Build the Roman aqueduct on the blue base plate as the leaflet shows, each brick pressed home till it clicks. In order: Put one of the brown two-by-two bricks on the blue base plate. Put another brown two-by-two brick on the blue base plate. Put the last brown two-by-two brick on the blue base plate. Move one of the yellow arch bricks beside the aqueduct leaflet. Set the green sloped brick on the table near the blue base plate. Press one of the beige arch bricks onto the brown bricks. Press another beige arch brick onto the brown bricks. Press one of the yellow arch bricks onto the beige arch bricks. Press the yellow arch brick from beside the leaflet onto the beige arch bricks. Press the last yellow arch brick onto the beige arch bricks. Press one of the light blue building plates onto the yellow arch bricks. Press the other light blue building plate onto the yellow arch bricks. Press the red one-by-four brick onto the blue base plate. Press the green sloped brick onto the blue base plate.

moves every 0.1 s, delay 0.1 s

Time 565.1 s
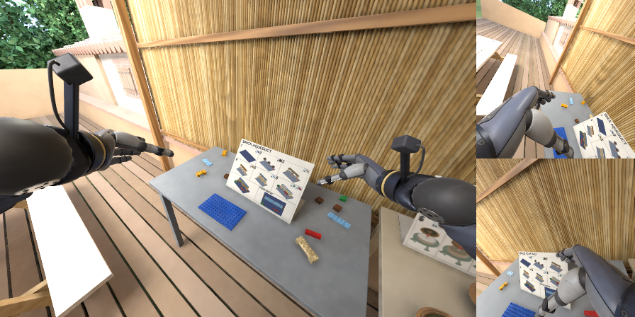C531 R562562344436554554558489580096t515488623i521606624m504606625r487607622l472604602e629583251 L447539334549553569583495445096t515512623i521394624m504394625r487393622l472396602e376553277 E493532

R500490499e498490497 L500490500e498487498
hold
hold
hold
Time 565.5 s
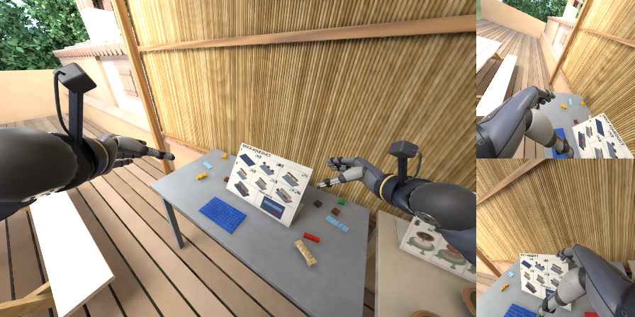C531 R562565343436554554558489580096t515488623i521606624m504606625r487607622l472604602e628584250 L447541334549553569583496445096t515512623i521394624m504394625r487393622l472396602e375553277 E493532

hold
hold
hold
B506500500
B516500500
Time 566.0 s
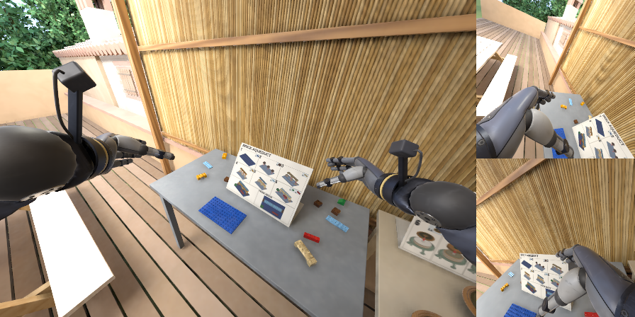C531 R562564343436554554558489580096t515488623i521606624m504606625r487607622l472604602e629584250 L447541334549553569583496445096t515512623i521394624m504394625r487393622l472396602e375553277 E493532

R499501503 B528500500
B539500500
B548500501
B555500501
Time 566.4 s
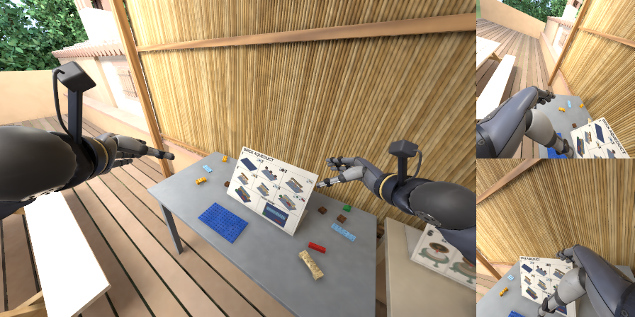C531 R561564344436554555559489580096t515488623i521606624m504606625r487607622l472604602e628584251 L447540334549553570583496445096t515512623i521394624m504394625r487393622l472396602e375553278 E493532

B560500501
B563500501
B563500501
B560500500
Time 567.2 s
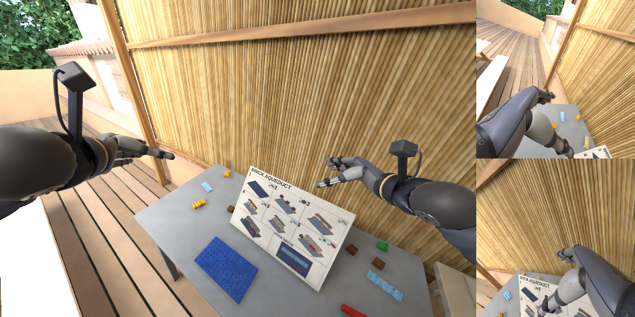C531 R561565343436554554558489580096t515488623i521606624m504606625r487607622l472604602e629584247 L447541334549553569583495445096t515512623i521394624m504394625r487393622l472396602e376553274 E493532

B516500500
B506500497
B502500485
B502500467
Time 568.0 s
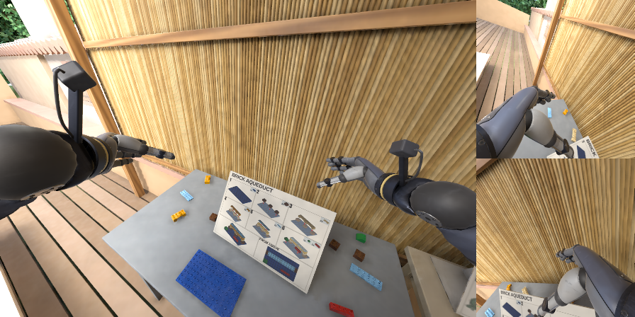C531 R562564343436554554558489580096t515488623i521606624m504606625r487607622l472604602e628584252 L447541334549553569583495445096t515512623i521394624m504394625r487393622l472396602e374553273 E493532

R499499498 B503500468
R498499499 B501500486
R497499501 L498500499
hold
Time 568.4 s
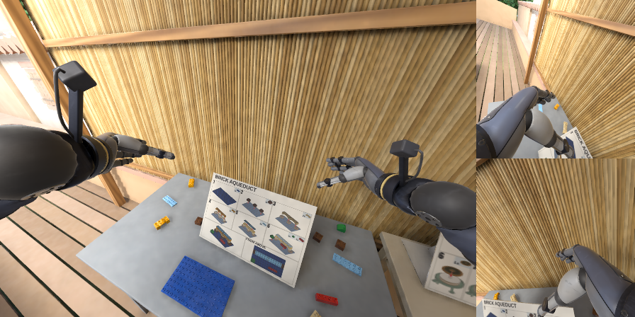C531 R562564343436554554558489580096t515488623i521606624m504606625r487607622l472604602e628584250 L447540334549553569583496445096t515512623i521394624m504394625r487393622l472396602e375553277 E493532

hold
hold
R501500499
hold
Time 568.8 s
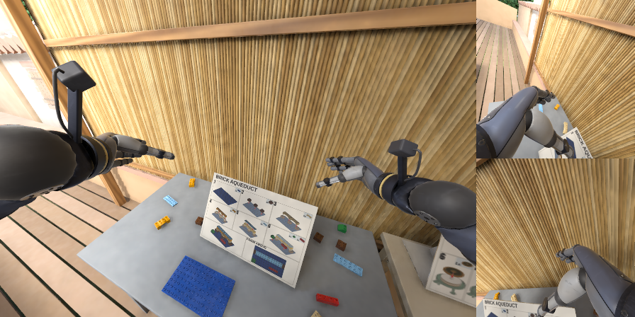C531 R561564344436554554558489580096t515488623i521606624m504606625r487607622l472604602e629584250 L447541334549553569583496445096t515512623i521394624m504394625r487393622l472396602e375553277 E493532

hold
hold
E500509
E499532
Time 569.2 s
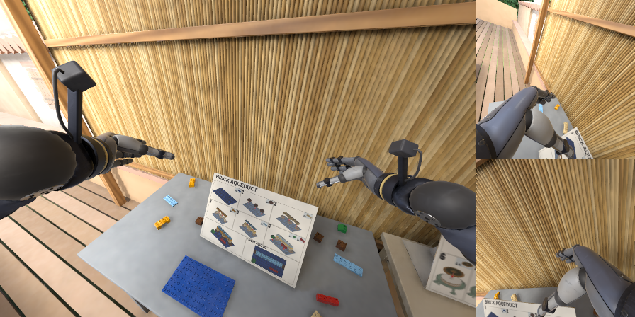C531 R561564343436554554558489580096t515488623i521606624m504606625r487607622l472604602e629584250 L447541334549553569583495445096t515512623i521394624m504394625r487393622l472396602e376553277 E493532

E498563
E498587
E498593
E498577
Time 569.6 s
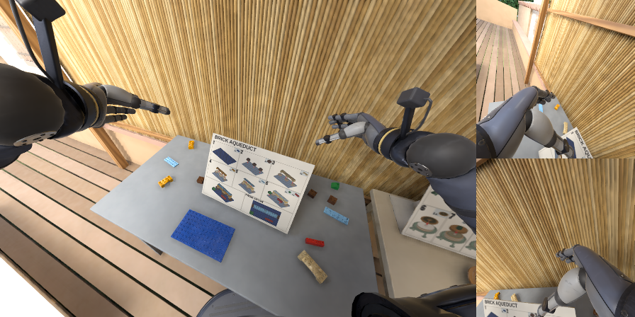C547 R561559348435554554558489581096t515488623i521606624m504606625r487607622l472604602e628579255 L446535338548553570584495445096t515512623i521394624m504394625r487393622l472396602e375548280 E492548

E499547
hold
hold
hold
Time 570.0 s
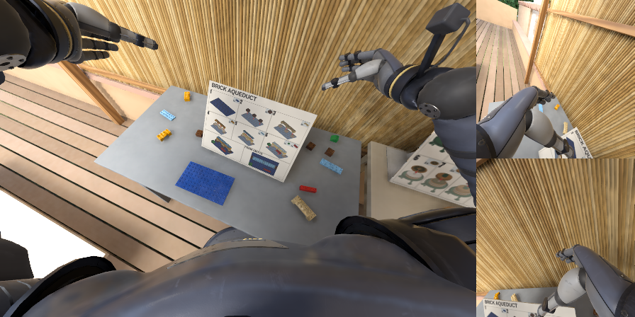C559 R560555352435554554558489581096t515488623i521606624m504606625r487607622l472604602e628575260 L446532341548553570584496446096t515512623i521394624m504394625r487393622l472396602e375544283 E492560

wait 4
Ri499500500m500490500r500497501
Ri497500500m500466493r500476499l501488505
Ri495500500m501445471r501442481l504457504
Ri495500500m502452457r502441455l507438480
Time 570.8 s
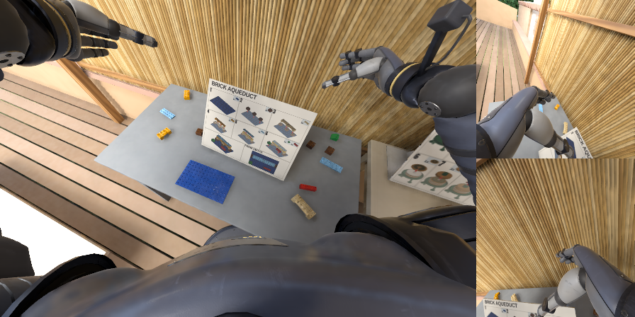C559 R560555352435554554558489581096t515488623i520606624m504592624r487599623l472602604e628575260 L446532341548553570584496446096t515512623i521394624m504394625r487393622l472396602e375544284 E492560

Rm502474462r503463450l506451456
Rm501493480r502490468l503479457
Rm500498493l500498479
Rm500500495l500500495
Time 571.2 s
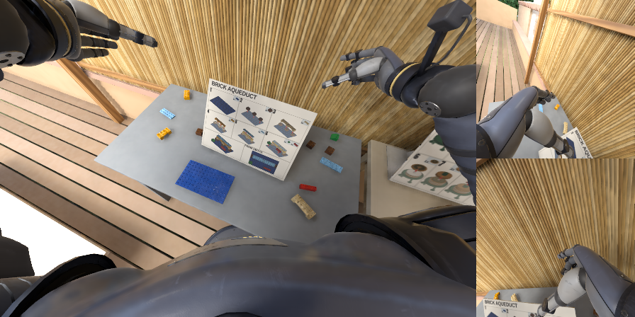C559 R560555352435554554558489581072t515488623i515605624m506544579r490540572l479538568e628575260 L446532341548553570584496446096t515512623i521394624m504394625r487393622l472396602e375544284 E492560

Rm500500496r500500496l500501496
hold
Lm500502500
Li498500500m500519499r500511501l500502501
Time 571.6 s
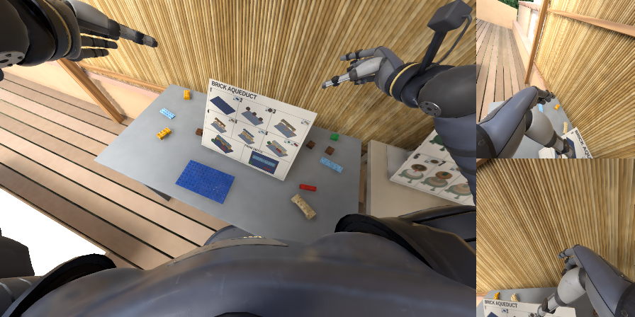C559 R560555352435554554558489581072t515488623i515605624m506544575r490540568l478539561e628575260 L446532341548553570584496446096t515512623i521394624m504394625r487393622l472396602e375544284 E492560

Li496500500m500544485r500542494l502524507
Li495500500m501555462r502563467l506554496
Lm502540456r503550448l507561468
Li498500500r502523457l505538455
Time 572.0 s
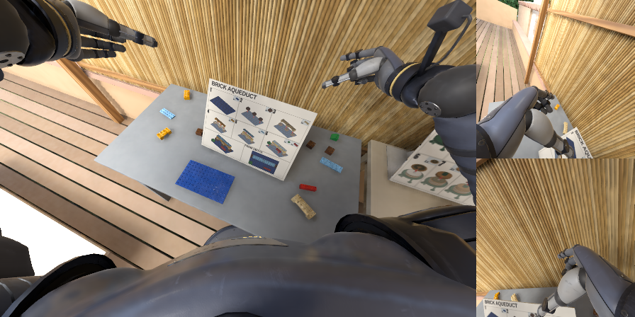C559 R560555352435554554558489581072t515488623i515605624m506544574r490540566l478539559e628575260 L446532341548553570584495446080t515512623i517394624m504439609r488438613l474424609e375544284 E492560

Lm501504488l501511465
Lm501501494l500500486
Lm500500495r500500498l501500497
Lr500500498l501500498
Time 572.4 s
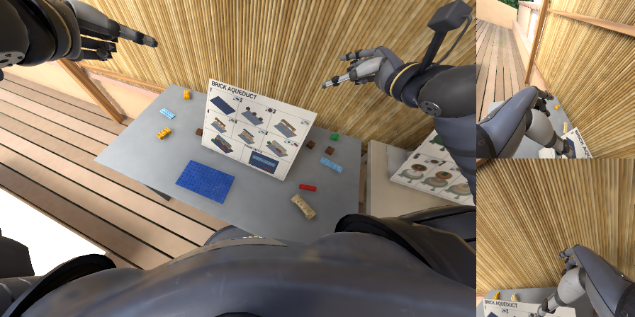C559 R560555352435554554558489581072t515488623i515605624m506544574r490540566l478539559e628575260 L446532341548553570584495446072t515512623i515395624m506456578r490461570l478462563e375544284 E492560

Lr500500498
Lr500500498
Ll500500499
Ll500499499
Lr500499499
Ll500499499
Lr500499499
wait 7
R501501500t500501500i500498501 L500501500t500499500i500501500
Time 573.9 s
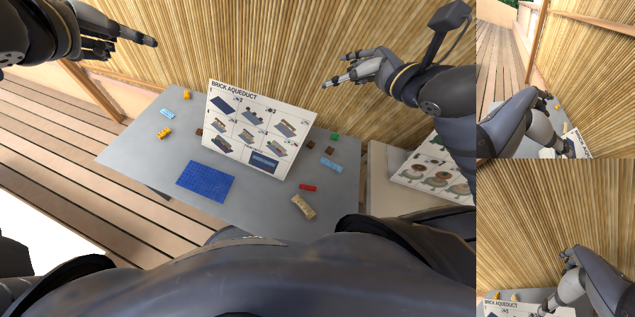C559 R560555352435554554558489581072t515488623i515605624m506544574r490540566l478539559e628575260 L446532341548553570584496446072t515512623i515394624m506456574r490460566l479461560e375544284 E492560

R504507500t500509502i500485502 L500508503499503500500t500491502i500509502
R509515500499501499500t500512501i500483501 L499518508499506501500t500488501i500512501
R514524500498501498500t500515501i500487500 L498529513499508502500t500485501i500515501
R518531500497501498500t500511500i500490500 L498537516498511502500t500489500i500512500
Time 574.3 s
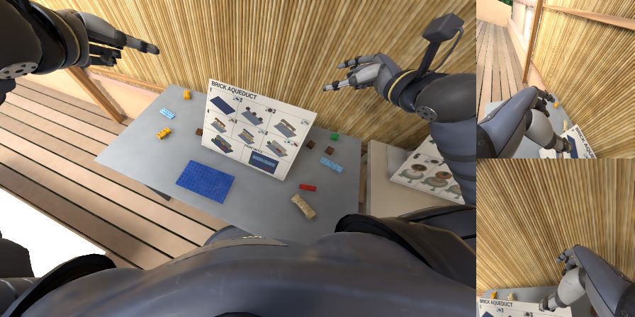C559 R563560352436555553558489581054t515498625i515590625m506544574r490540566l478539559e627579257 L446537344552554566580496441056t515502625i515406625m506456574r490460566l479461560e373547281 E492560

R522538500497502498500t500511500 L498543518497514503500t500489500i500512500
R525541500497502498500t500512500e488519470 L497548520498515503500t500488500i500510500e488520474
R525542500496502498500i500496500e490513471 L498550521498515503500t500495500i500504500r500500499e491517477
R525542500496502498500t500503500i500496500e490511474 L498549522498515503500i500502500r500500499e495515483
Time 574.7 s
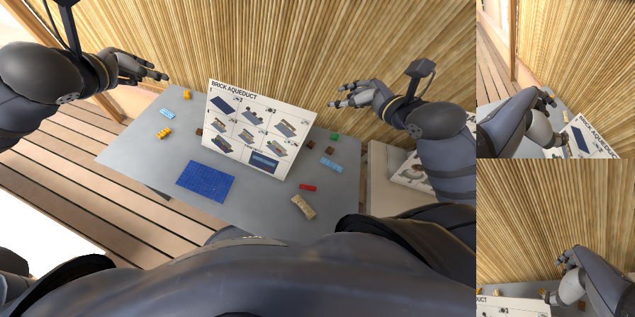C559 R573577352439559552559491580036t515512625i515582626m506544574r490540566l478539559e622589246 L445558352561559552566496425034t515488625i516420625m506456574r490460566l479461560e368557271 E492560

R525543500497502498500t500502500e491508476 L498549522498515504500t500498500i500502500r501500500
R525543501497502498500t500502499i500496499r500501499 L498550522498515504500r500500501
R525543500496502498500t500501500i500499500r500501500 L498550522499515504500t500500499
R525542500496502498500 L498550522499515504500t500493499i500508499m500500499r500500499l500500499
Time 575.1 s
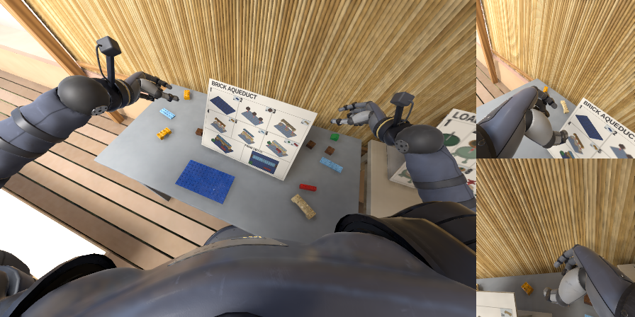C559 R585597352442564550561494579029t515516624i515577625m506544574r490540566l478539559e618593235 L445580361568565534547497412032t515486625i516422625m506456574r490460566l479461560e367564266 E492560

R525542500496501498500i500501500 L499550522499515504500t500498500i499500500m501500500r500500499l501500500
R525542500497501498500 L499550523500515504500e509507514
R526543501497502497500 L499550523500515504500m500500501l500500501
R525543501496502497500e501498500 L499549522500515504500t500501500i500499500
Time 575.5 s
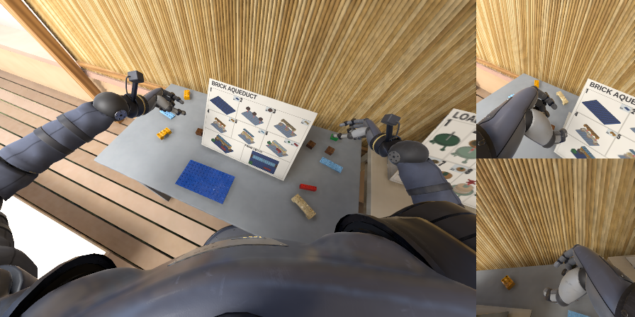C559 R596616352445568548563496578031t515515625i515578625m506544574r490541566l478539559e616593230 L444603370570569517526498403029t515483624i515423625m507456574r490460566l479461559e371568270 E492560

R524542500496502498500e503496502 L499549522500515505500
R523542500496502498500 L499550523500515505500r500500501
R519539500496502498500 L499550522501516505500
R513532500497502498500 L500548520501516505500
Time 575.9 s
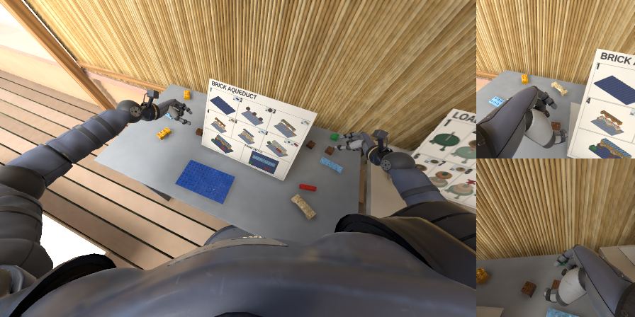C559 R607635352448573545565499576031t515515625i515578625m506544574r490541566l478539559e617593231 L444625379567574500502498400030t515484624i515422625m506456574r490460566l478461560e380574281 E492560

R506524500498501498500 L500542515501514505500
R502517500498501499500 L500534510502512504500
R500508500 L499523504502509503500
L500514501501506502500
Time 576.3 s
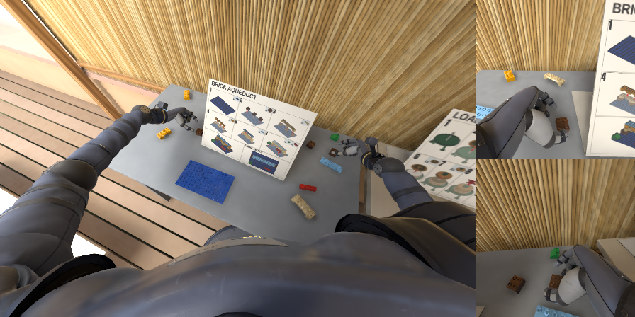C559 R609645352450575543566500575031t515515625i515578625m506544574r490541566l478539559e616595234 L444643384562577488481499402030t515484624i515422625m506456574r490460566l478461560e397585290 E492560

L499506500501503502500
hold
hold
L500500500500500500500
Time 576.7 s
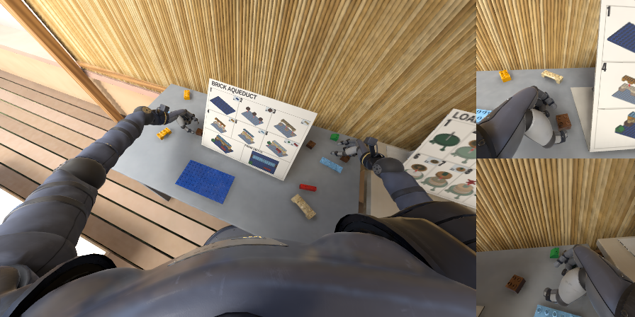C559 R609645352451575543566500575031t515515625i515578625m506544574r490541566l478539559e616595234 L444645385560579486477500403030t515484624i515422625m506456574r490460566l478461560e401586292 E492560

hold
R500500499
R502500498500503500500
R504500496500506500500
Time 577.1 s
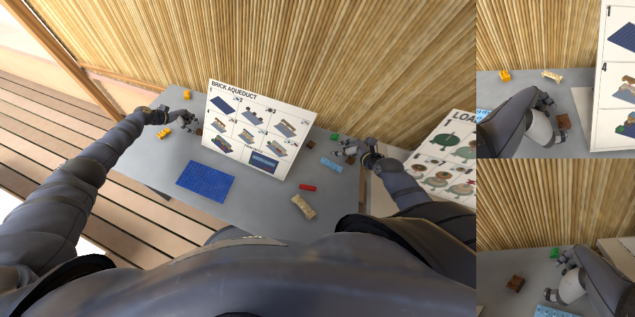C559 R609645352451575544566500575031t515515625i515578625m506544574r490541566l478539559e616595234 L444645385560579486477500403030t515484624i515422625m506456574r490460566l478461560e401586292 E492560

R505499493500510500500
R506500491499513499500
R508500490499515499500
R509500489500517500500
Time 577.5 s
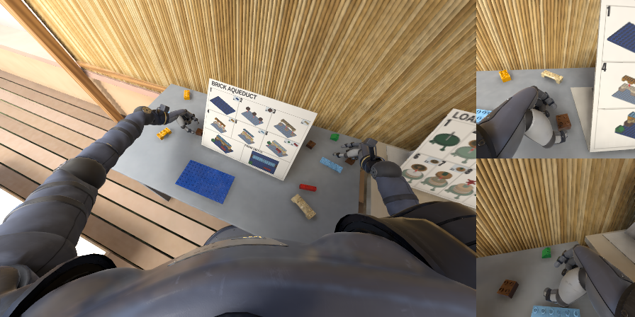C559 R612645349459576550578500563031t515515625i515578625m506544574r490541566l478539559e607604230 L444645385560579486477500403030t515484624i515422625m506456574r490460566l478461560e401586293 E492560

R509500489500518500500
R508500490500518499500
R507500491499518499500
R505500492499517500500
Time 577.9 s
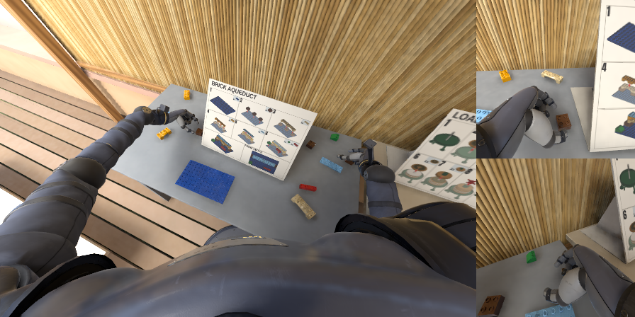C559 R617645345475576559592500539031t515515625i515578625m506544574r490541566l478539559e591614227 L444645385560579486477500403030t515484624i515422625m506456574r490460566l478461560e401586293 E492560

R504500493499517500500e469515509
R504500494499517500500e471513511
R503500496500517500500e476510512
R502500497499518499500e484507512
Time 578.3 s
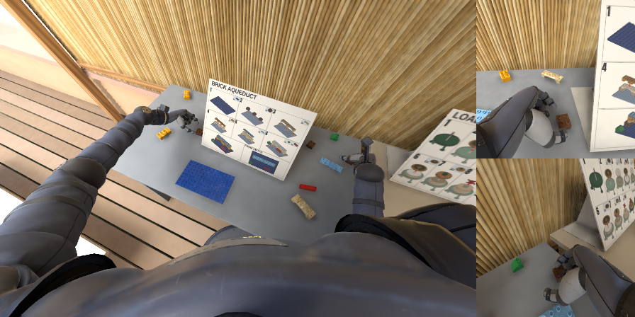C559 R619645342489577563599501517031t515515625i515578625m506544574r490541566l478539559e577622231 L443645385560579486477500403030t515484624i515422625m506456574r490460566l478461560e401586293 E492560

R502500497499518499500e490505512
R502500497499517500500e493504513
R501501498499517500500e495504514
R501500498499518500500e498503516
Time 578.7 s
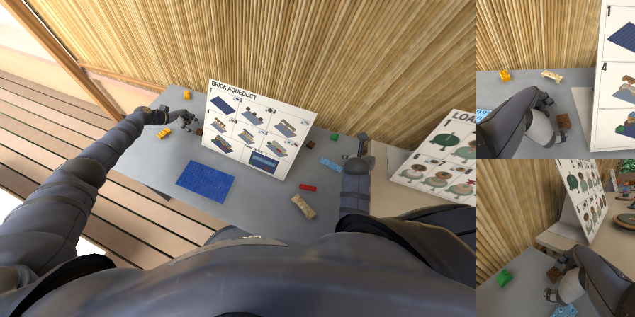C559 R621645340506578563599500490031t515515625i515578625m506544574r490541566l478539559e571624236 L444645385560579486477500403030t515484624i515422625m506456574r490460566l478461560e401586293 E492560

R501500498499518500500e500502517
R501500499499517500500e502501517
R500500499499517500500e503501519
R500500499500517501500e503500520
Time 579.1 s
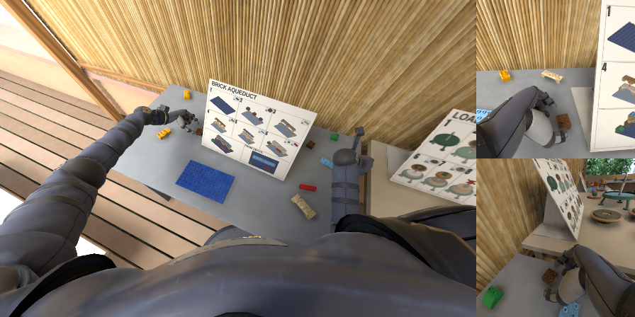C559 R622645339525578557592500460031t515515625i515578625m506544574r490541566l478539559e571625243 L444645385560579486477500403030t515484624i515422625m506456574r490460566l478461560e401586293 E492560

R501500499500515501500
R501499500499512500500e501500517
R500500500499509500500
R500500500500506500500
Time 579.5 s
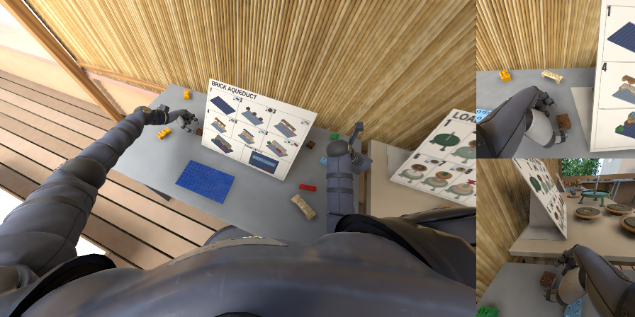C559 R623645339536579550581500442031t515515625i515578625m506544574r490541566l478539559e571625251 L444645385560579486477500403030t515484624i515422625m506456574r490460566l478461560e401586292 E492560

R500500499500503500500
hold
hold
hold
R504504503500501500500
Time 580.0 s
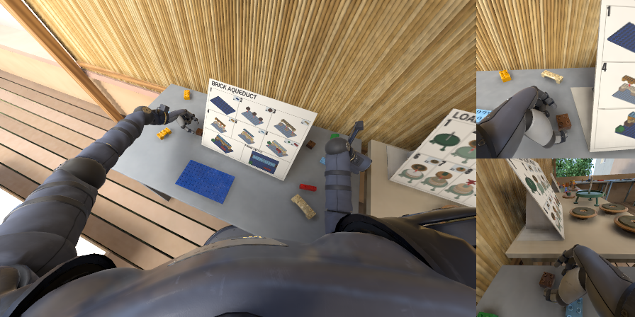C559 R623645338538579549579500438031t515515625i515578625m506544574r490541566l478539559e570625254 L444645385560579486477500403030t515484624i515422625m506456574r490460566l478461560e401586293 E492560

R507509506
R506513507500501500500
R504514506t500505500i500496500
R502511503i500495500
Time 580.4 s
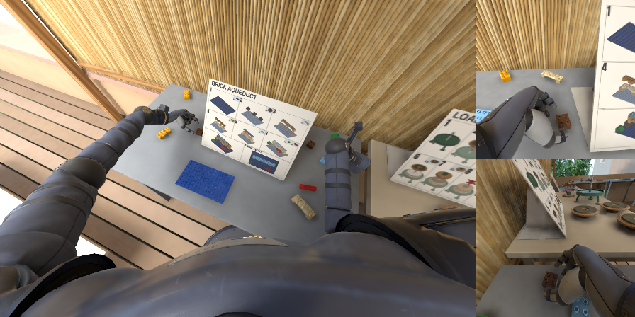C559 R625649340539579548578500437031t515515625i515578625m506544574r490541566l478539559e571625256 L444645385560579486477500403030t515484624i515422625m506456574r490460566l478461560e401586292 E492560

R501507500t500505500e503499499
Rt500505500i500495500
R500501500t500505500i500496500
Rt500505500i500496500
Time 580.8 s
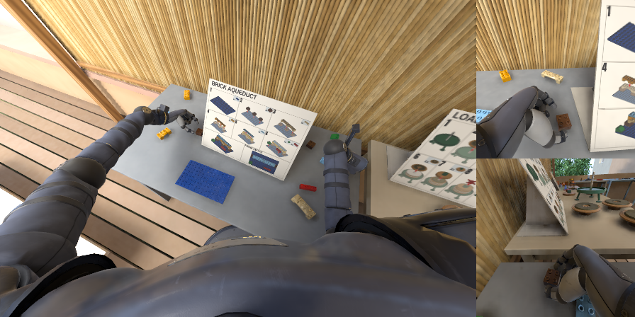C559 R626652341539579548578500437022t515521625i515573625m506544574r490541566l478539559e571625256 L443645385560579486477500403030t515484624i515422625m506456574r490460566l478461560e401586293 E492560

Rt500505500i500496500
Rt500505500i500496500
Rt500503499i500498499
Rt501509498i501491498m500500498r500500498l501500499
Rt501515495i502485496m500500497r500500497l501500497
R500498500t501517495i502483496m500500497
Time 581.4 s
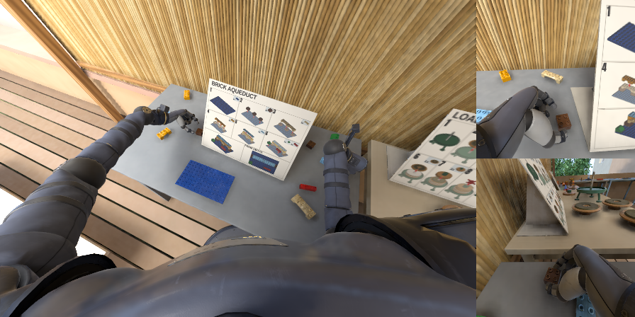C559 R626652341539579548578500437015t515526625i515569625m506544574r490541566l479539559e571625256 L444645385560579486477500403030t515484624i515422625m506456574r490460566l478461560e401586292 E492560

R500491499500497500500t501517495m500500497r500500497l501500497
R499483498500493500500i502483495m500500497r500500497
R493476495500489500500m500500497l500500498
R485474490500486500500m500500497r499500497l500500498
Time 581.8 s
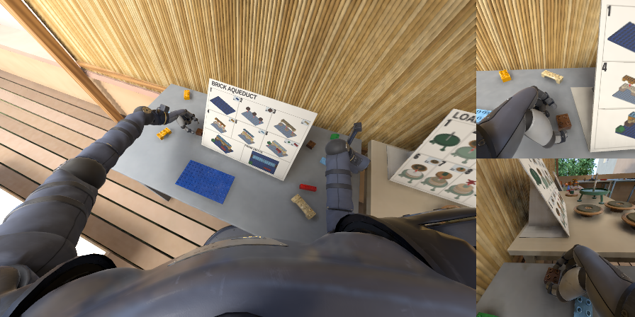C559 R625648341536579550581500441014t515528624i516569625m506544570r491540562l480539556e572625254 L444645384560579486477500403030t515484624i515422625m506456574r490460566l478461560e401586292 E492560

R472480482501485499500e503498463
R461488476502485499500m500500497r500501497l500501498e501496455
R455493474502485500500e504493453
R454497474502486500500m500500497r500501498l500501498e506489454
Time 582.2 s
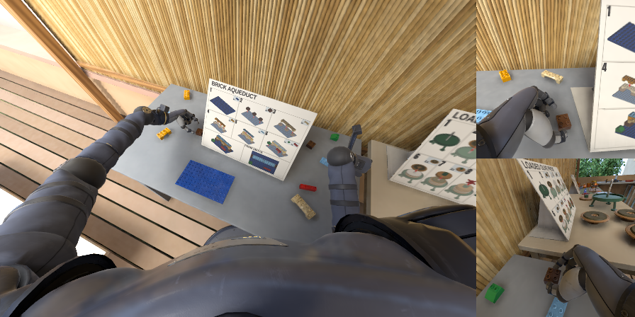C559 R613639334525578558592500460014t515527624i516568625m506544566r490540559l479540553e574624239 L444645385560579486477500403030t515484624i515422625m506456574r490460566l478461560e401586292 E492560

R454500473502487499500e501487457
R454501474502487500500e502485460
R453500475502488500500m500501499r500501499l500501499e505484465
R453501476502488500500e506484470
